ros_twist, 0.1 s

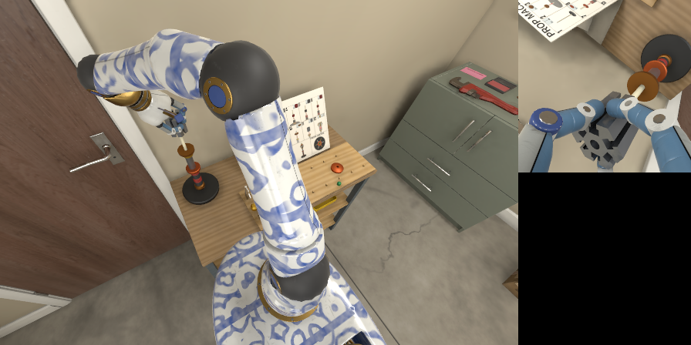R 568 78 407, 27 -44 -86, 4 89 -45, 36, tips 0 -9 147, 9 6 147, -50 30 149. Base. Head -29 54. Camera 4 116 866, 51 -28 -81, -48 -88 0

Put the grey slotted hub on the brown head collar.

twist: {linear: {x: 0.002, y: -0.001, z: -0.021}, angular: {x: 0.00, y: 0.00, z: 0.00}}
gripper: {position: 0.021}
thumb: {thumb_x: 0.000, thumb_y: 0.000, thumb_z: 0.000}
index: {index_x: 0.000, index_y: 0.000, index_z: 0.000}
middle: {middle_x: 0.000, middle_y: 0.000, middle_z: 0.000}
cmd_vel: {linear: {x: 0.000, y: 0.000}, angular: {z: 0.00}}
head: {pan: 0.00, tilt: 0.00}
